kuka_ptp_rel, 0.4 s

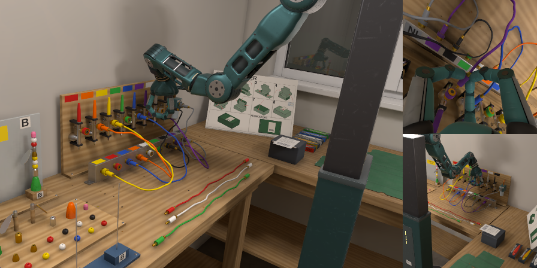R joints 2 28 81 -40 -102 -108, 529 -87 1006, -2 1 -100, -7 100 1, 7, tips 0 -18 136, 7 4 135, -8 5 135. Torso joints 836. Base. Camera -167 1000 1403, 42 -85 -32, -88 -47 10

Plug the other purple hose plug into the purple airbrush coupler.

PTP_REL {A1 -0.16, A2 1.48, A3 -3.06, A4 -0.52, A5 -0.39, A6 2.84}
GRIP(0.0)
SET_middle({middle_x -0.9, middle_y -0.5, middle_z 0.3})
